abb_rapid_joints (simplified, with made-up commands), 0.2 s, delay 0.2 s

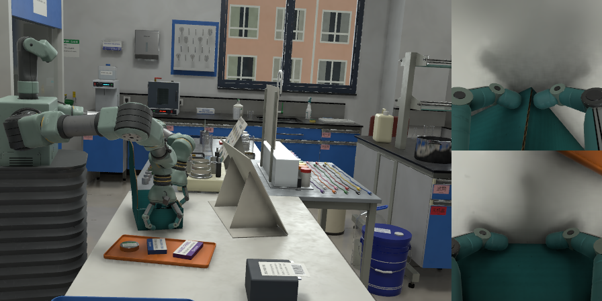R joints 104 35 -127 109 -109 72 78, 459 -202 856, -1 -5 -100, -89 47 -2, 51, tips 0 -33 133, 29 17 135, -30 17 134. L joints 88 10 -103 71 -105 96 25, 515 17 862, -21 -4 -98, 98 -9 -20, 21, tips 0 18 128, 15 -7 128, -19 -8 131. Torso joints 355. Base. Camera 278 -1675 1389, 25 95 -17, 97 -25 5
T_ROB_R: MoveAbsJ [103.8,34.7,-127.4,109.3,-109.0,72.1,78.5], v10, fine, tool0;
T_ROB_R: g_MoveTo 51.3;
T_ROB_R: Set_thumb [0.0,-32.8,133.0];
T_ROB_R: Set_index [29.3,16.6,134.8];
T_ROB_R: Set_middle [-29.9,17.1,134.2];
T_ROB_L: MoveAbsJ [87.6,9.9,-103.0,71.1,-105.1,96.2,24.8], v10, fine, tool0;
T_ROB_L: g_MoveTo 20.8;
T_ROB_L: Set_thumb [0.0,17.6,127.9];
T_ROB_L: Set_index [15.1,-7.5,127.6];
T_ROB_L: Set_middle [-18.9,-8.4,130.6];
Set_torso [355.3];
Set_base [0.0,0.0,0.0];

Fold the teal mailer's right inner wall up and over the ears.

T_ROB_R: MoveAbsJ [110.4,36.6,-126.0,111.7,-105.0,76.9,74.6], v200, fine, tool0;
T_ROB_R: g_MoveTo 62.7;
T_ROB_R: Set_thumb [0.0,-33.6,134.9];
T_ROB_R: Set_index [29.2,16.5,134.8];
T_ROB_R: Set_middle [-42.8,26.5,141.9];
T_ROB_L: MoveAbsJ [87.8,9.9,-103.1,71.1,-105.2,96.2,24.8], v10, fine, tool0;
T_ROB_L: g_MoveTo 5.6;
T_ROB_L: Set_thumb [0.0,16.2,127.5];
T_ROB_L: Set_index [5.5,-3.6,120.8];
T_ROB_L: Set_middle [-6.9,-4.4,122.6];
Set_base [0.0,-0.1,0.0];
